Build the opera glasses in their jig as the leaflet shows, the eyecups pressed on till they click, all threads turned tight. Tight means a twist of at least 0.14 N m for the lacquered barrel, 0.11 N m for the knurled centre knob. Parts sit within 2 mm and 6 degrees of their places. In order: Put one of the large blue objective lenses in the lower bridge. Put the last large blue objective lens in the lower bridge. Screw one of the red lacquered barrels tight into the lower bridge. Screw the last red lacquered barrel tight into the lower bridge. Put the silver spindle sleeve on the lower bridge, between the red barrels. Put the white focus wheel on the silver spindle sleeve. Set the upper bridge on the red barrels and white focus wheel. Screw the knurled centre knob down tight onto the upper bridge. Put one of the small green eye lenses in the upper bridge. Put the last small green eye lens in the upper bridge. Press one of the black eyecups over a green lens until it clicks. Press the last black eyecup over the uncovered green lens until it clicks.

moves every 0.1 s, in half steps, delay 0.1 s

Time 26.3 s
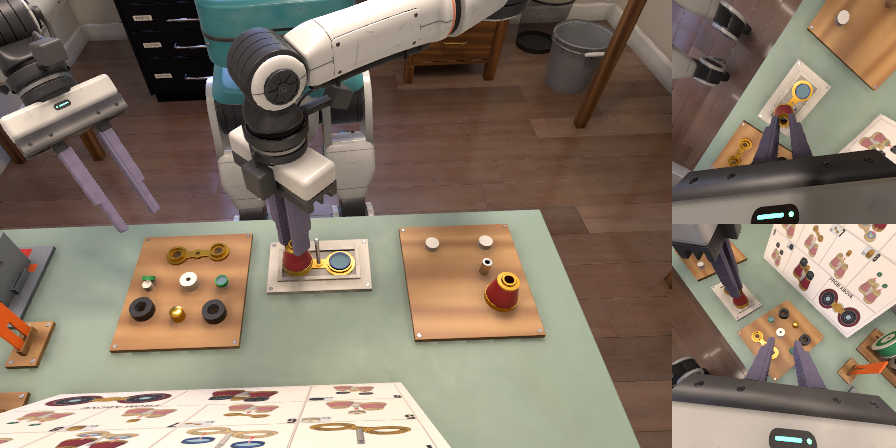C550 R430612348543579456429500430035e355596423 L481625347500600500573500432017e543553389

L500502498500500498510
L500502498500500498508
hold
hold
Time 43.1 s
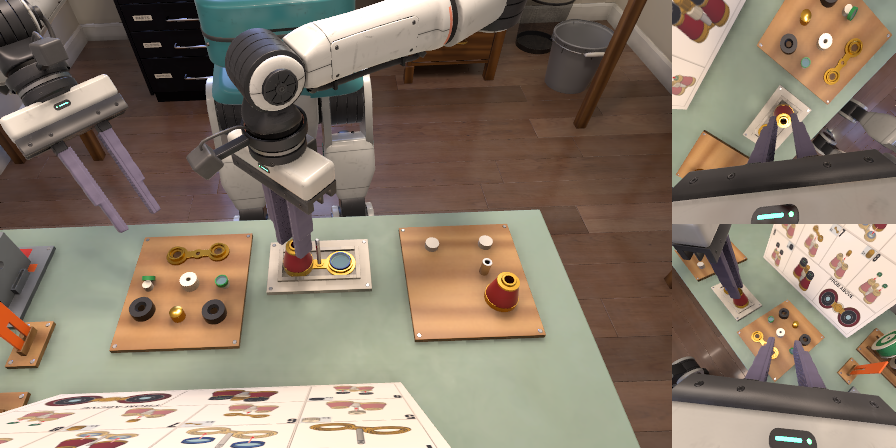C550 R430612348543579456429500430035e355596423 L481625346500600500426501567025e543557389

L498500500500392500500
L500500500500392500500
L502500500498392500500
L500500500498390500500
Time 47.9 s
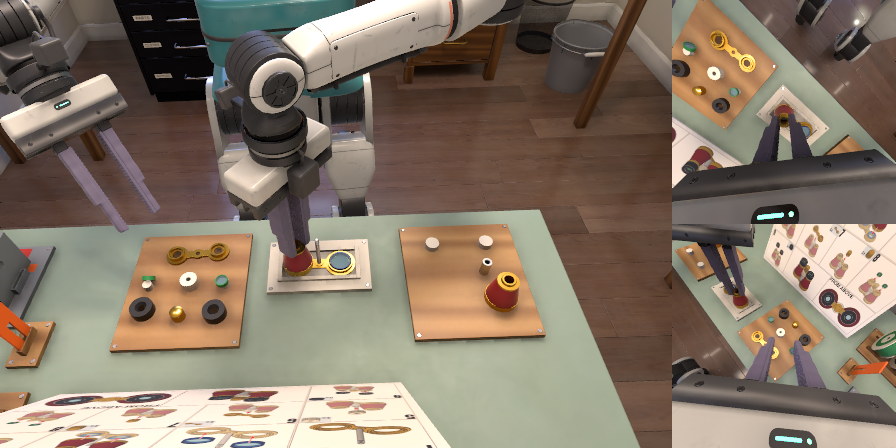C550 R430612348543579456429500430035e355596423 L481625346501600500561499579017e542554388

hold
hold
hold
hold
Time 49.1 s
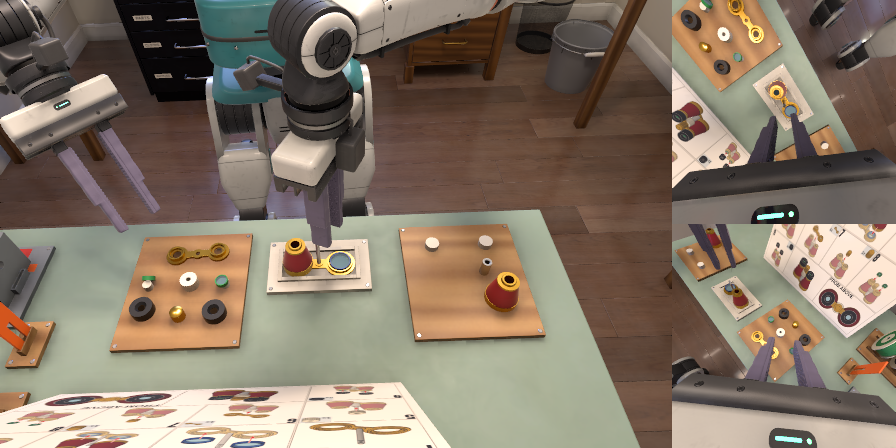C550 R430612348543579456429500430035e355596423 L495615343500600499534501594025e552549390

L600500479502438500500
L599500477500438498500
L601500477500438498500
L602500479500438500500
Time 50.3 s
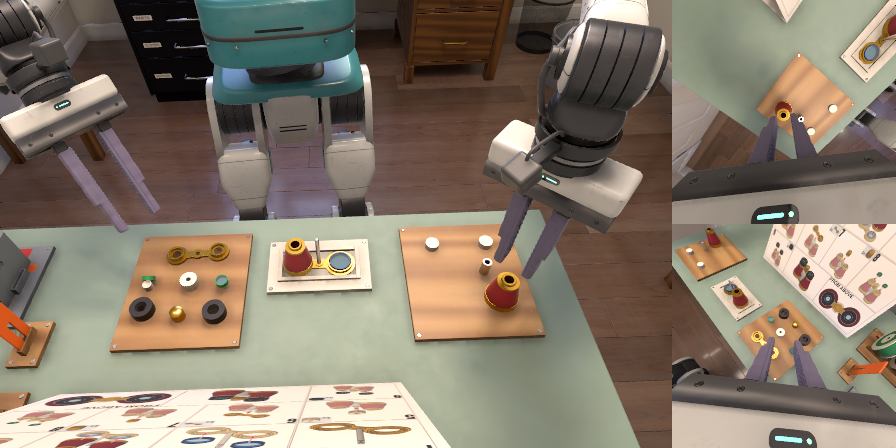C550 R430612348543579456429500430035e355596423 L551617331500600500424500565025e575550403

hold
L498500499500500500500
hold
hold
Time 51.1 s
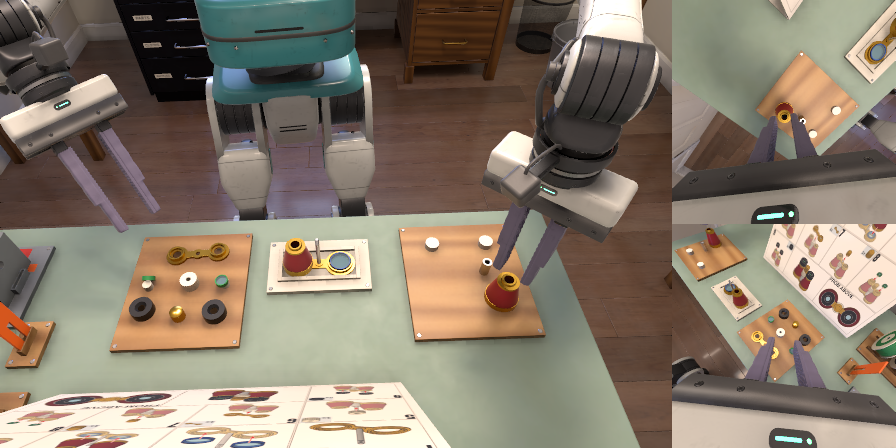C550 R430612348543579456429500430035e355596423 L551620331500600500424500565025e575552403

L500526500
L500518500
L500510500
L500504500
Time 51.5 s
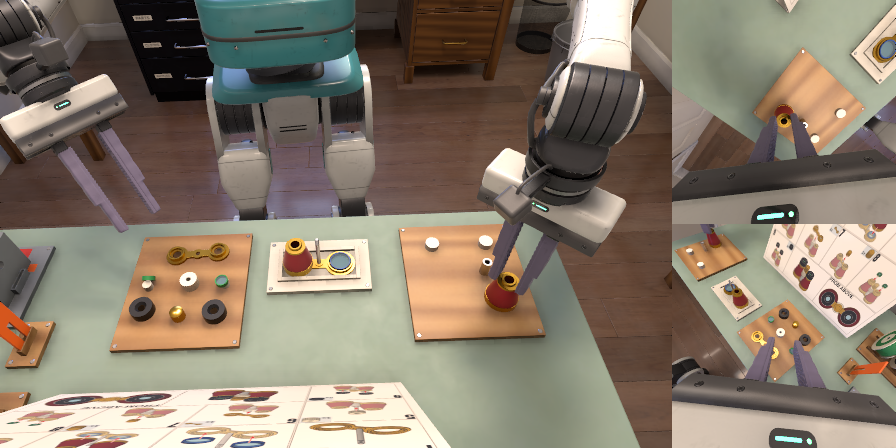C550 R430612348543579456429500430035e355596423 L551626331500600500424500565025e575554403

hold
L500500500500500500474
hold
hold
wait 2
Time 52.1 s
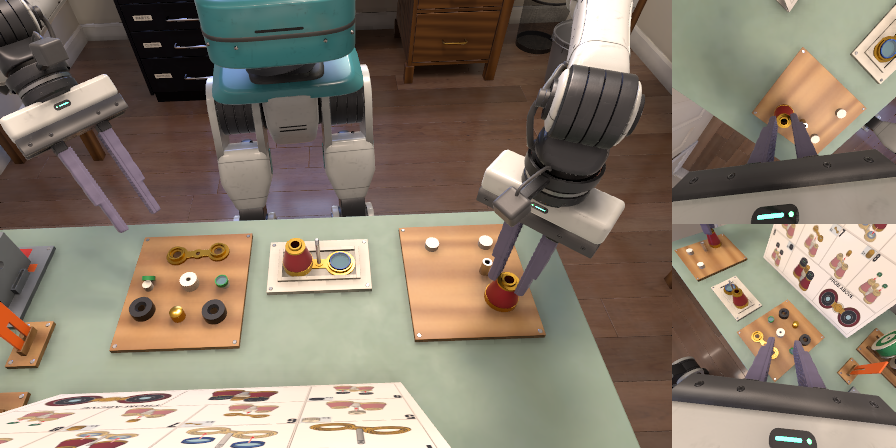C550 R430612348543579456429500430035e355596423 L551626331500600500424500565022e575555403

hold
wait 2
L498482500500498500500
L494464501500494500500
L477458507500480500500
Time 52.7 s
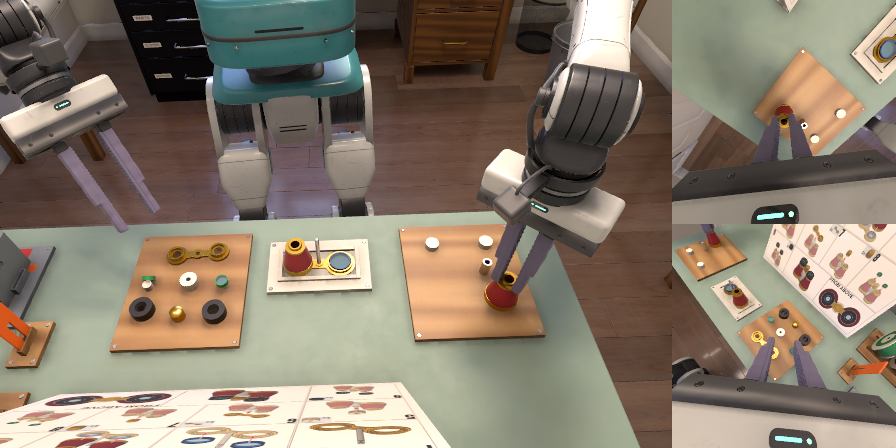C550 R430612348543579456429500430035e355596423 L551625331500600500424500564017e575554403

L458466512500464500500
L442480515500448500500
L431492520500438500500
L425500521502434500500
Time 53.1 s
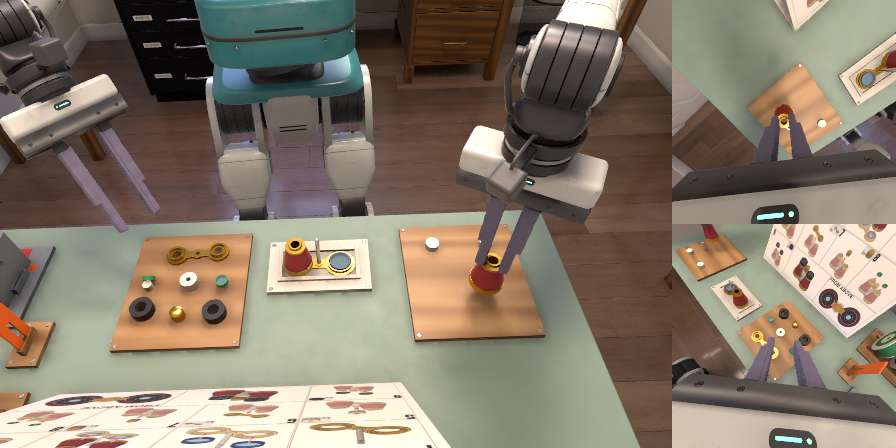C550 R430612348543579456429500430035e355596423 L543617334500600499410501543017e574551402

L425500521502434501500
L425500521500434502500
L425500521500432500500
L427500521500432500500
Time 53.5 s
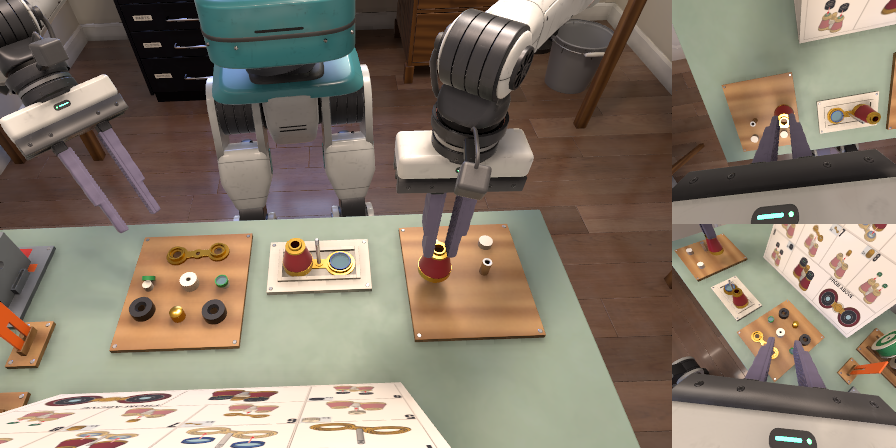C550 R430612348543579456429500430035e355596423 L526617338500600500400500494017e570552399

L426500519500432500500
L424500520500434502500
L426500519500434502500
L435500519500440500500
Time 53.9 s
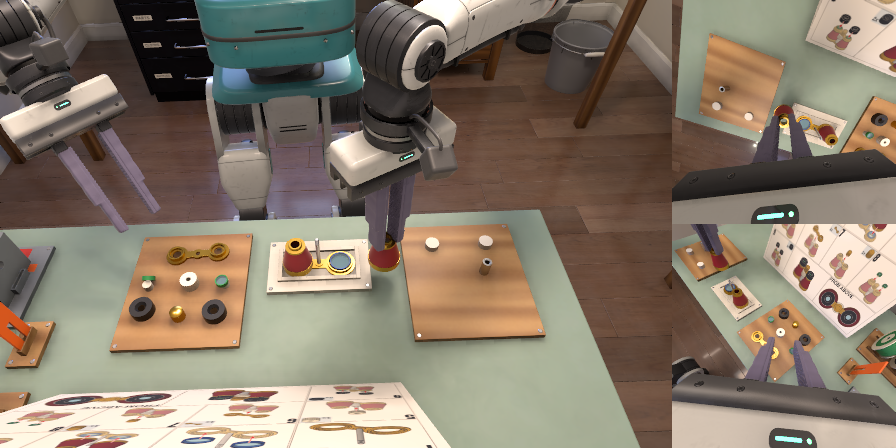C550 R430612348543579456429500430035e355596423 L509617343500600500416500445017e563553395

L444502517500450500500
L463510511500466500500
L481516505500480500500
L492512502
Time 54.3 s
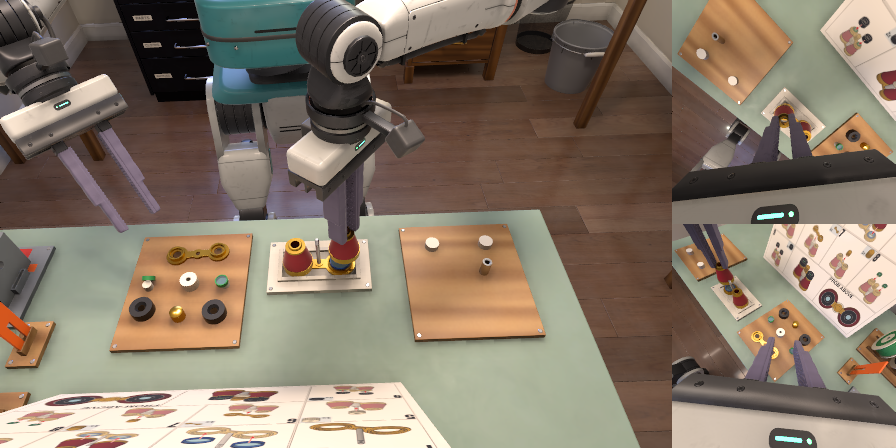C550 R430612348543579456429500430035e355596423 L498618346500600500440500420017e556554392

L498506500
hold
hold
hold
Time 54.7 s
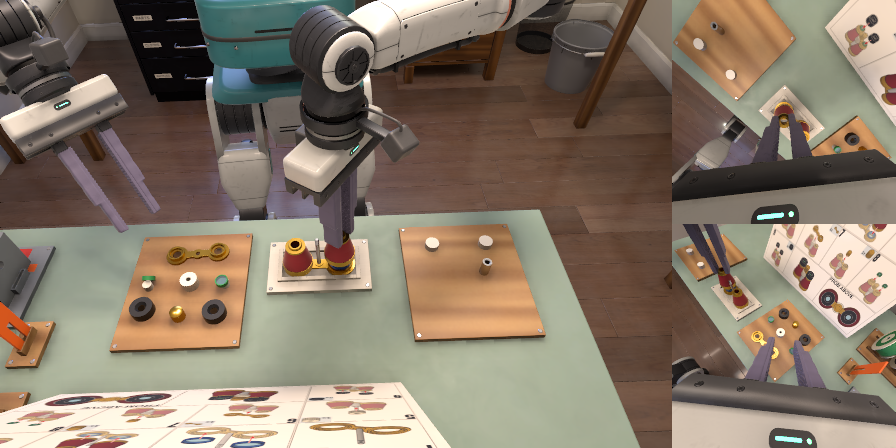C550 R430612348543579456429500430035e355596423 L496620346500600500445500417017e556555392

L500510500
L500522500500498500500
L500524500
L500518500
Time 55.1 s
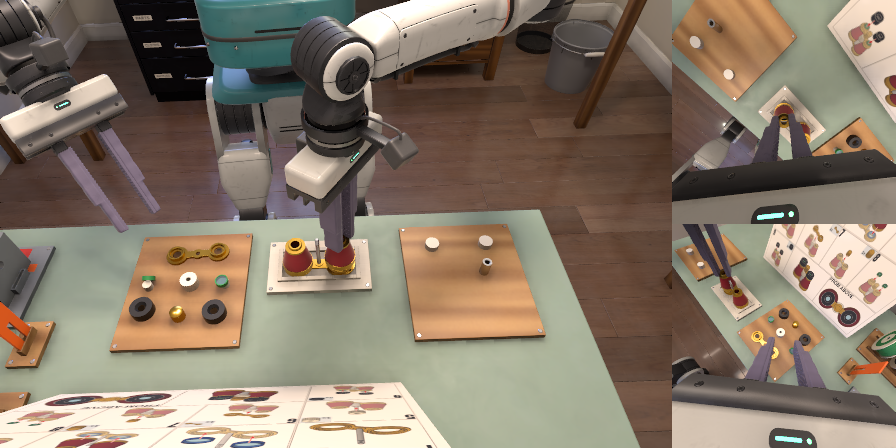C550 R430612348543579456429500430035e355596423 L496622347500600500445500416017e556556392

L500510500
L500504500500508500500
L500502500500546500500
L500502500500584500500
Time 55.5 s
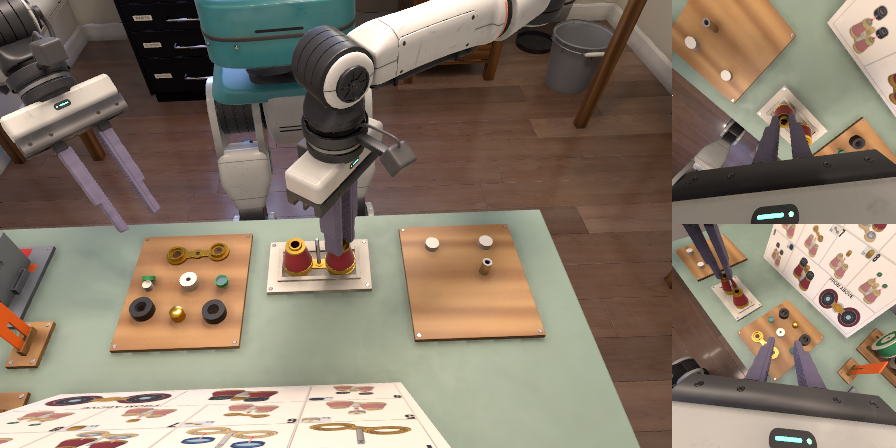C550 R430612348543579456429500430035e355596423 L496625347500600500440500420017e556557392

L500502500500602500500
L500502500500606500500
L500502500500606500500
L500502500500604500500
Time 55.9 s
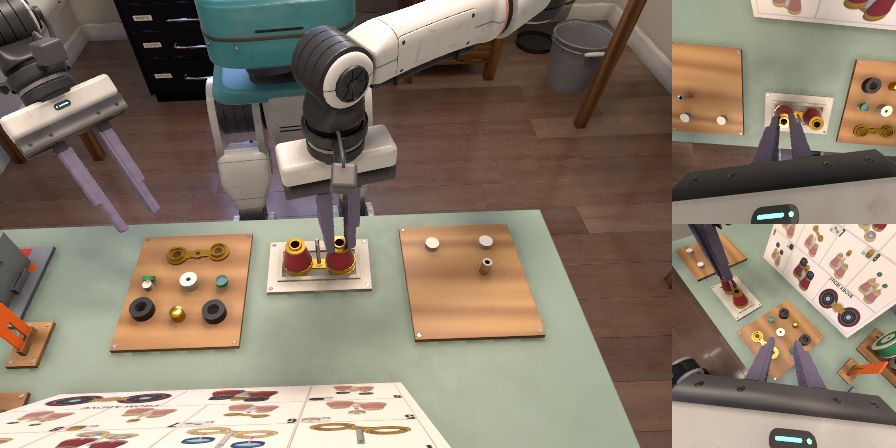C550 R430612348543579456429500430035e355596423 L496625346500600500401500485017e556556392

L500502500500604500500
L500502500500606500500
L500502500500606500500
L500502500500606500500
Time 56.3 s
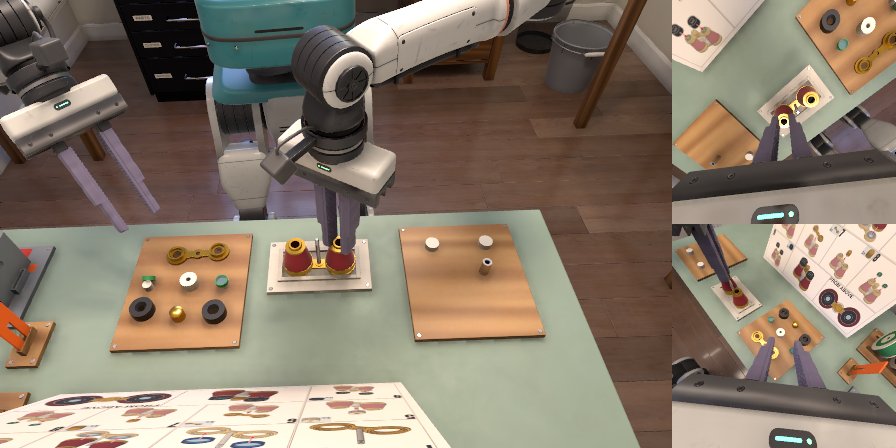C550 R430612348543579456429500430035e355596423 L496625346500600500420500560017e556555392

L500502500500606500500
L500502500500604500500
L500502500500604500500
L500502500500606500500
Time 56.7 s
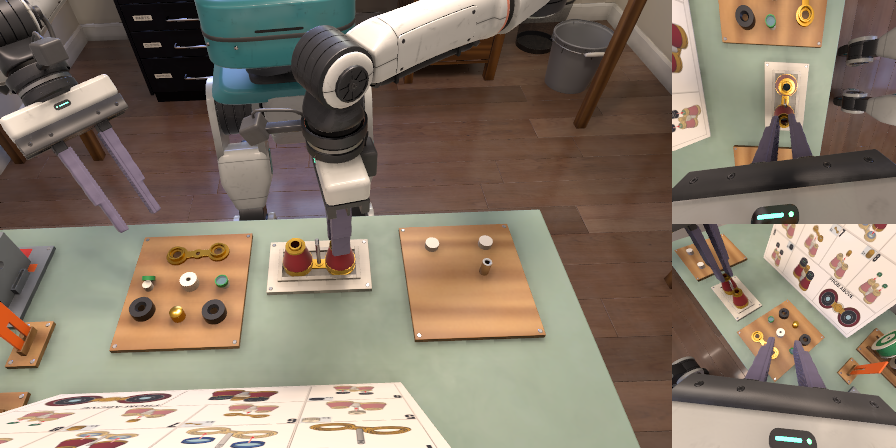C550 R430612348543579456429500430035e355596423 L496625347500600500488500599017e556555392

L500502500500606500500
L500502500500606500500
L500502500500606500500
L500502500500604500500
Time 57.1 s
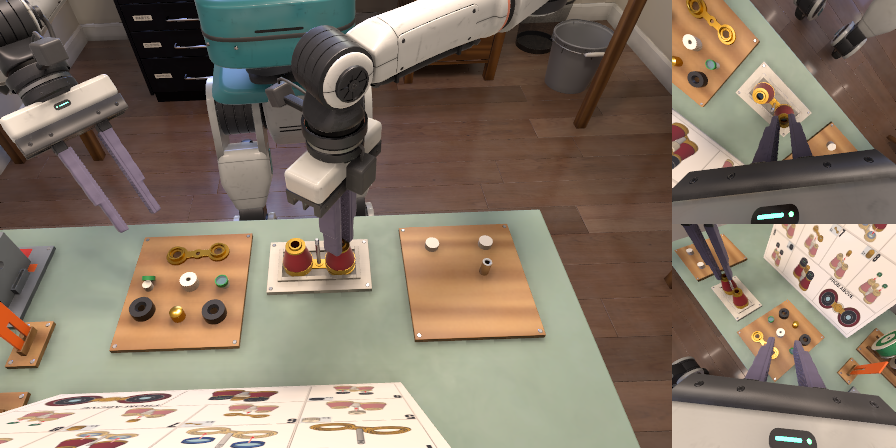C550 R430612348543579456429500430035e355596423 L496625347500600500564500577017e556554392

L500502500500604500500
L500500500500606500500
L500500500500606500500
L500500500500606500500
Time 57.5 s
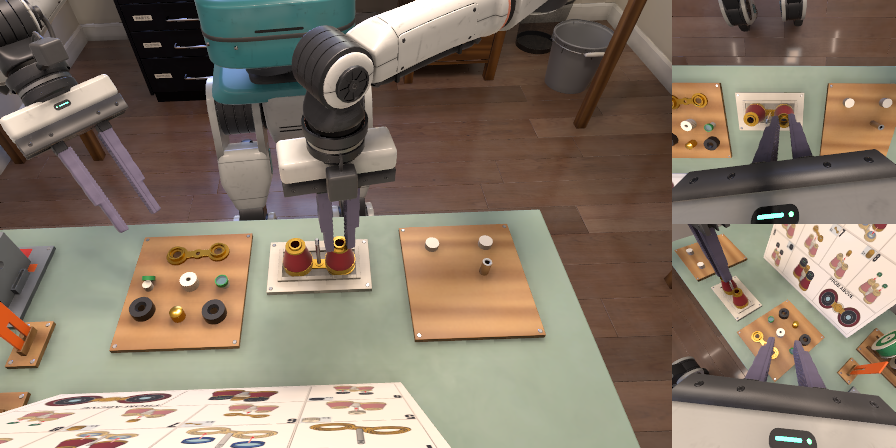C550 R430612348543579456429500430035e355596423 L496625347500600500598500518017e556553392

L500500500500606500500
L500500500500598500500
L500500500500560500500
L500500500500520500500
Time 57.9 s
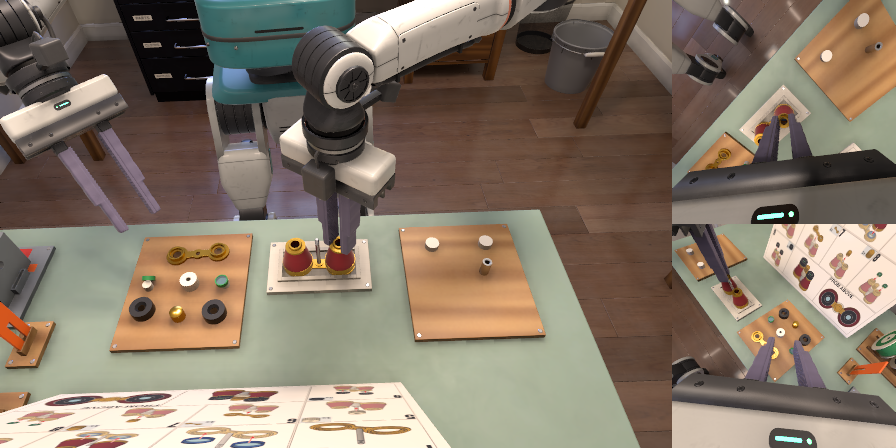C550 R430612348543579456429500430035e355596423 L496625347500600500579500439017e556553392

hold
hold
L500500500500500500510
L500500500500500500508
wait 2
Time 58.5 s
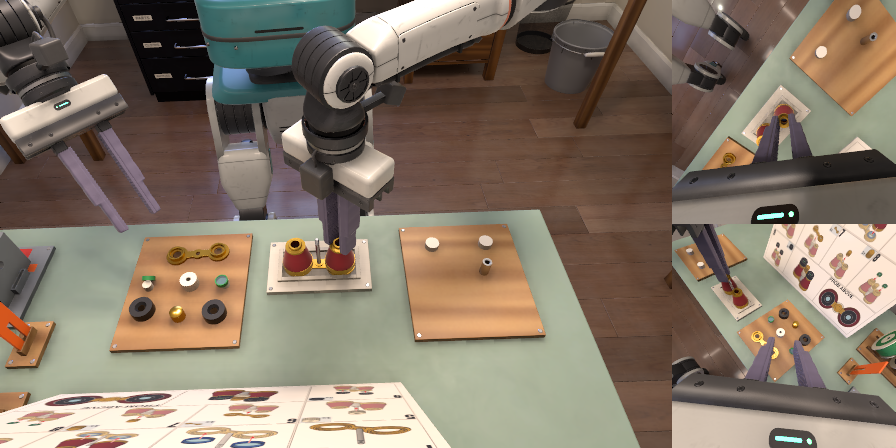C550 R430612348543579456429500430035e355596423 L496625347500600500577500436018e556553392

hold
hold
L500500500500476500500
L500498500500436500500
L500498500500408500500
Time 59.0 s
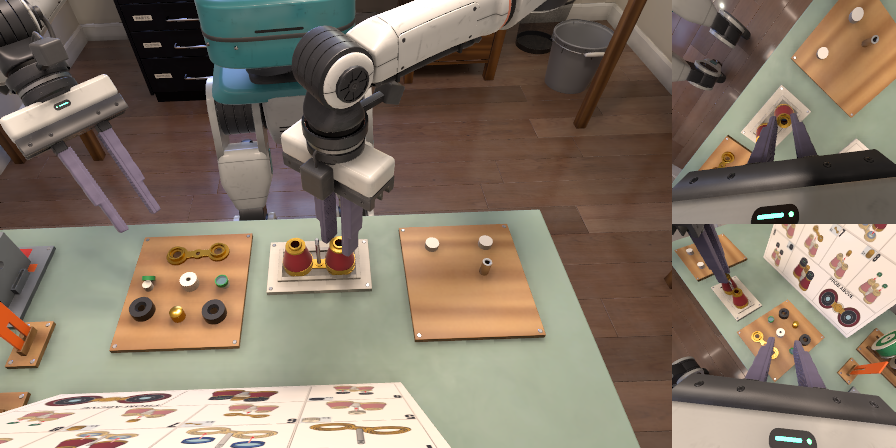C550 R430612348543579456429500430035e355596423 L496625347500600500581500442025e556553392

L500500500500398500500
L500500500500398500500
L500500500500398500500
L500500500500398500500
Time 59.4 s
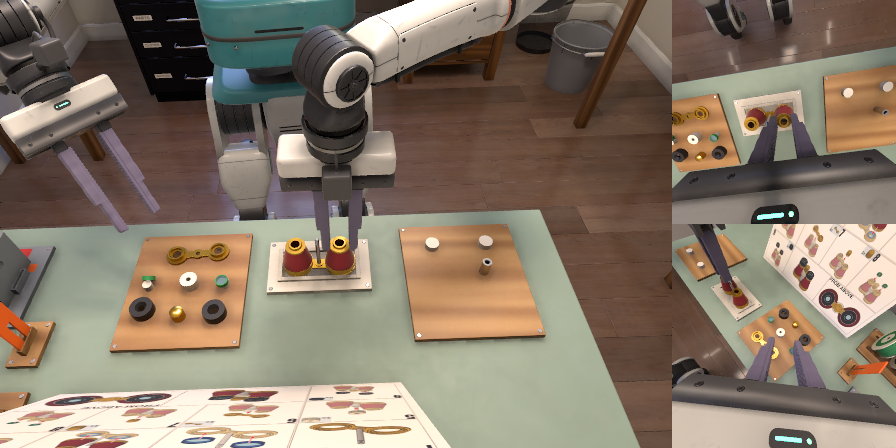C550 R430612348543579456429500430035e355596423 L496624347500600500599500512025e556553392

L500500500500398500500
L500500500500398500500e500498500
L500500500500398500500
L500500500500398500500
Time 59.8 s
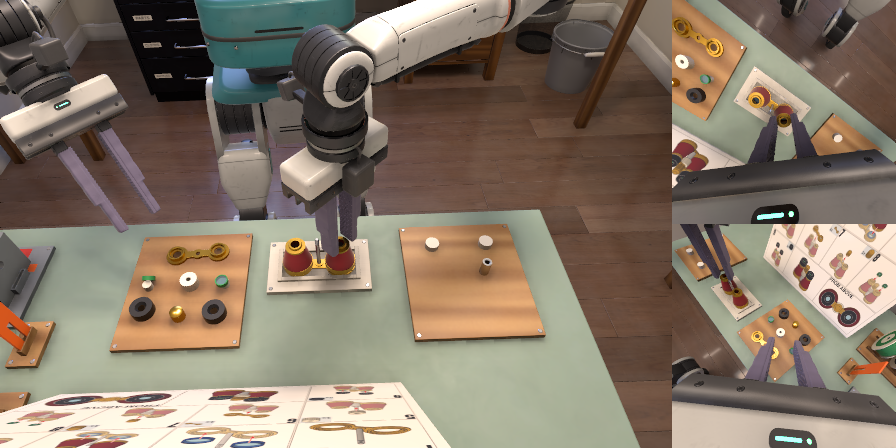C550 R430612348543579456429500430035e355596423 L496624347500600500562500578025e556554392

L500502500500396500500
L500500500500396500500
L500500500500398500500
L500500500500398500500
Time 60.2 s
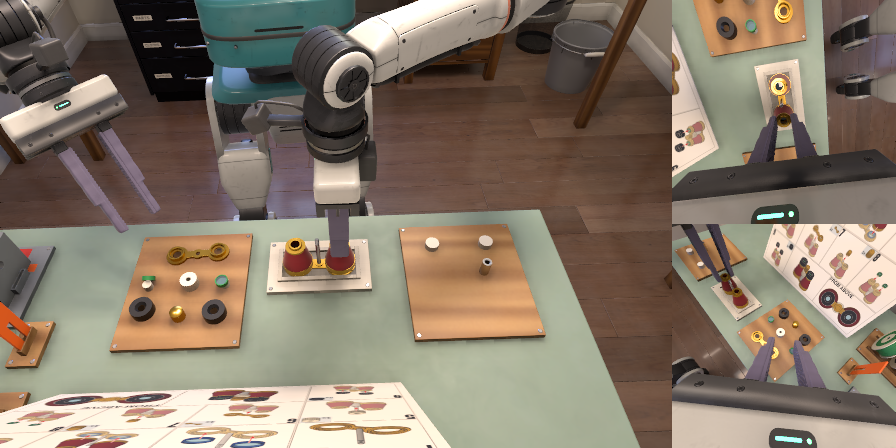C550 R430612348543579456429500430035e355596424 L496625347500600500498500600025e556554392

L500500500500398500500
L500500500500398500500
L500500500500398500500
L500500498500398500500
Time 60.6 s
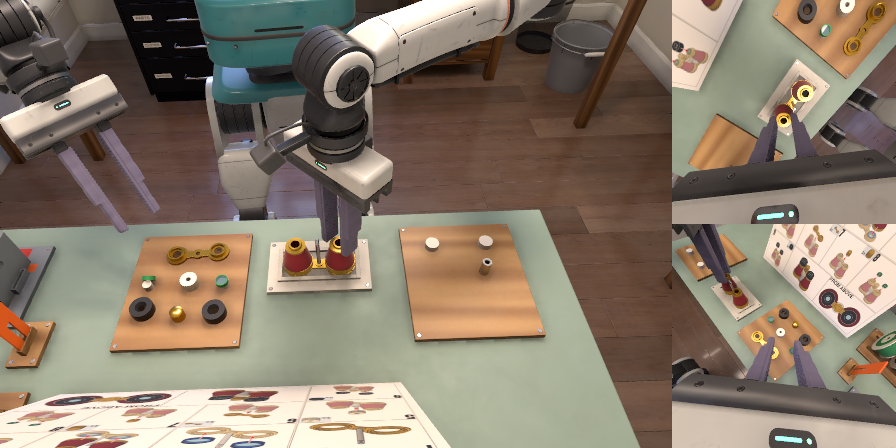C550 R430612348543579456429500430035e355596424 L496625347500600500422500562025e556555392

L500500498500398498500
L500500500500398498500
L500500502498398500500e502500500
L500500500498398500500
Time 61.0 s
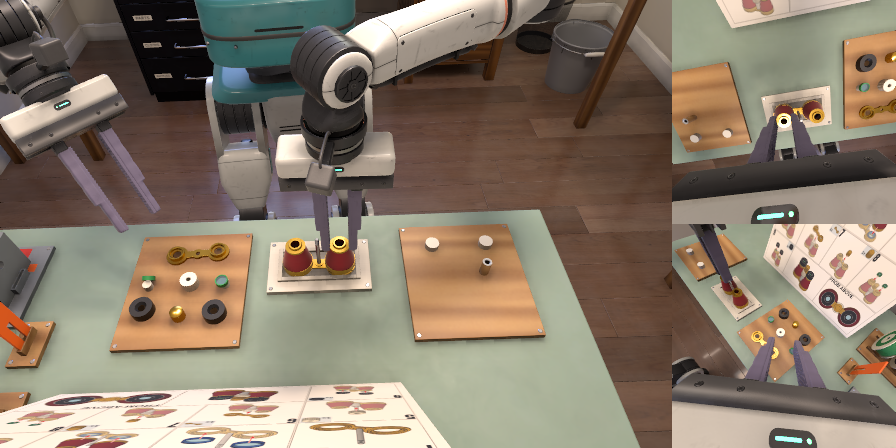C550 R430612348543579456429500430035e355596424 L496624347500600500401500489025e555556392

L500500500500396500500
L500500500500396500500
L500502500500398500500
L500502500500416500500
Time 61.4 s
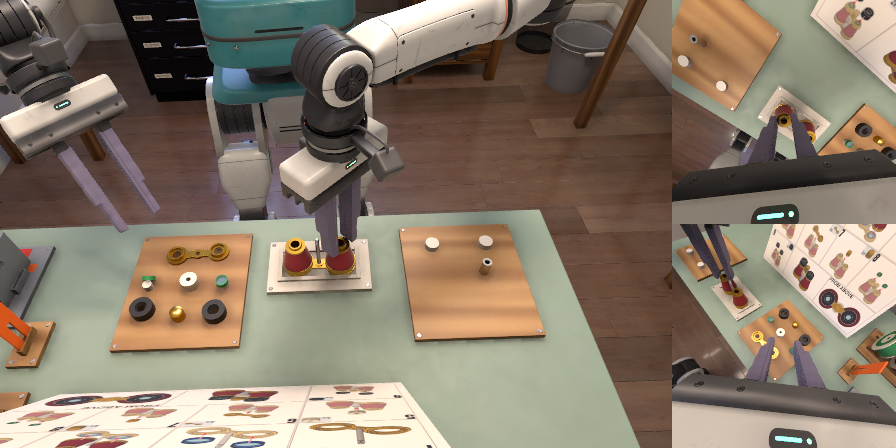C550 R430612348543579456429500430035e355596423 L496624347500600500438500422025e556557392

L500500500500446500500
L500500500500474500500
L500500500500490500500
hold
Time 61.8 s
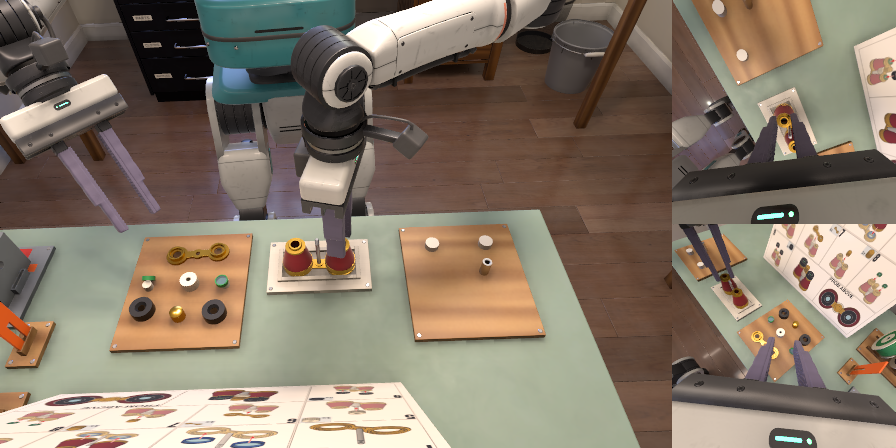C550 R430612348543579456429500430035e355596423 L496625347500600500477500403025e556558393

hold
L500500500500502500474
hold
hold
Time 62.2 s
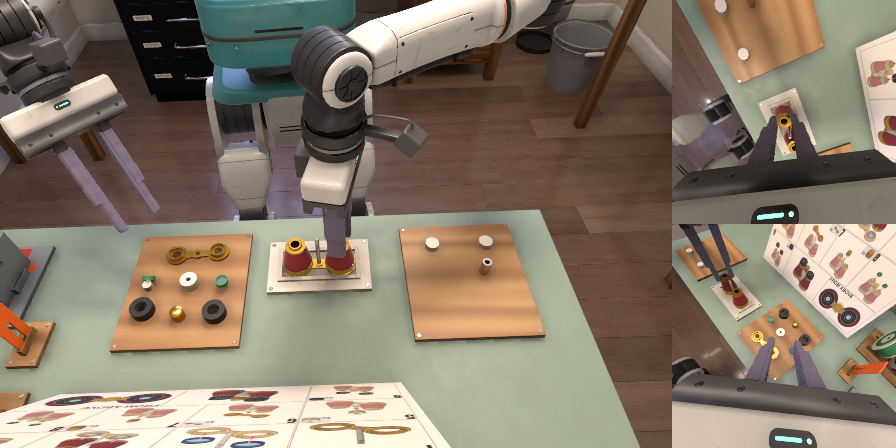C550 R430612348543579456429500430035e355596423 L496625347500600500479500402025e556558393

hold
hold
hold
L500500500500524500500
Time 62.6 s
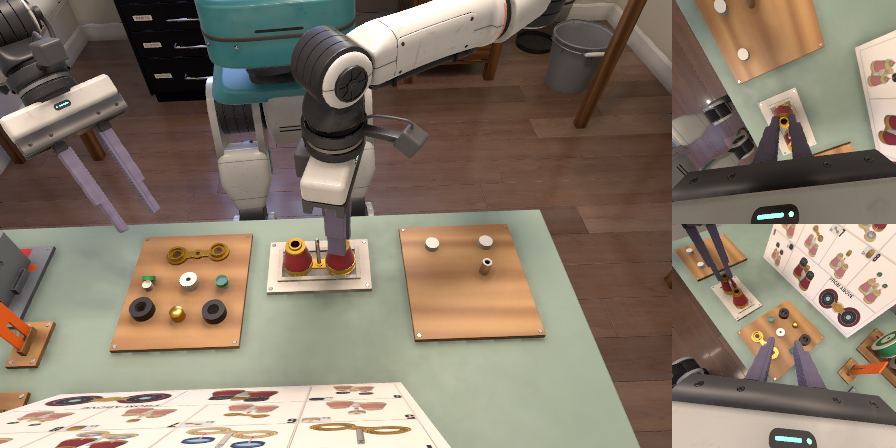C550 R430612348543579456429500430035e355596423 L496625347500600500478500402017e556558393

L500500500500566500500
L500500500500594500500
L500500500500602500500
L500500500500604500500
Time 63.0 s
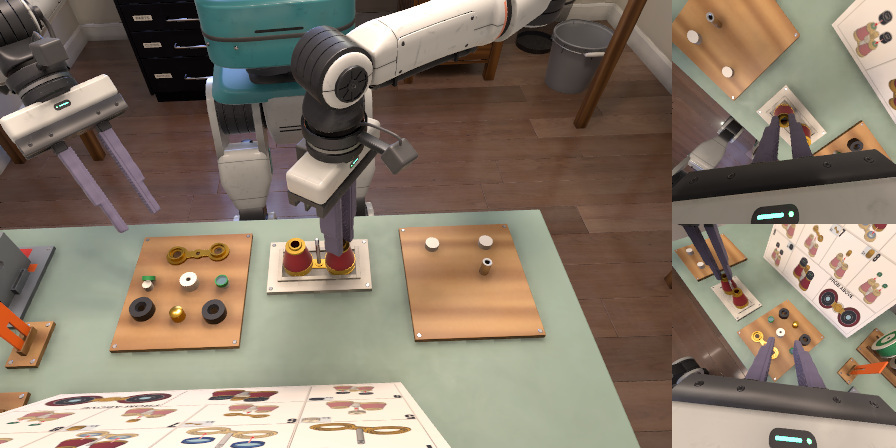C550 R430612348543579456429500430035e355596423 L496625347500600500440500420017e556557392

L500500500500604500500
L500500500500604500500
L500500500500606500500
L500500500500606500500
